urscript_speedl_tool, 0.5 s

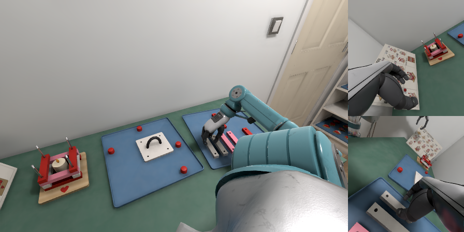R 156 515 499, 0 100 0, -95 0 -30, 15, tips 16 26 124, 15 68 125, 6 43 74. L -385 334 65, 0 100 0, 77 0 -64, 50, tips 15 -14 124, 21 -79 125, 4 -79 125. Base. Head -59 37. Camera 559, 0 60 80, 100 0 0

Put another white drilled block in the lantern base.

speedl(in_tool([0.001, 0.000, 0.040, 0.00, 0.00, 0.00]), a=5) # right
rq_move(215) # right
set_thumb([-0.001, 0.002, 0.000]) # right
set_index([0.000, -0.003, 0.000]) # right
set_middle([0.000, 0.000, 0.000]) # right
speedl(in_tool([0.000, 0.000, 0.000, 0.00, 0.00, 0.00]), a=5) # left
rq_move(122) # left
set_thumb([0.000, 0.000, 0.000]) # left
set_index([0.000, 0.000, 0.000]) # left
set_middle([0.000, 0.000, 0.000]) # left
set_base([0.000, 0.000, 0.000])
set_head([0.00, 0.00])
